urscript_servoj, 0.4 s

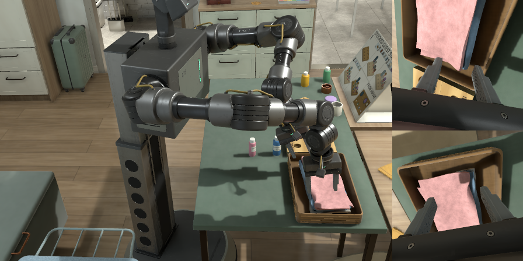R joints 103 14 -119 74 -63 15 -137, 639 -162 110, 10 3 -99, -94 -33 -11, 72. L joints 106 -5 -119 98 -68 -9 119, 540 28 96, 37 11 -92, -88 -26 -39, 49. Torso joints 726. Base. Camera 701 -1280 1081, -33 76 -56, 93 36 -6
servoj([1.8029, 0.2364, -2.0854, 1.2977, -1.1033, 0.2626, -2.3830]) # right
rq_move(89) # right
servoj([1.8480, -0.0956, -2.0838, 1.7164, -1.1953, -0.1510, 2.0830]) # left
rq_move(140) # left
set_torso([0.726])
set_base([0.000, 0.000, 0.0000])

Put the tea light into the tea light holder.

servoj([1.8404, 0.3146, -2.0416, 1.4768, -1.1216, 0.1825, -2.2600]) # right
servoj([1.9083, -0.0682, -2.0339, 1.7266, -1.1951, -0.0173, 2.0558]) # left
rq_move(138) # left
set_base([0.000, 0.000, -0.0002])
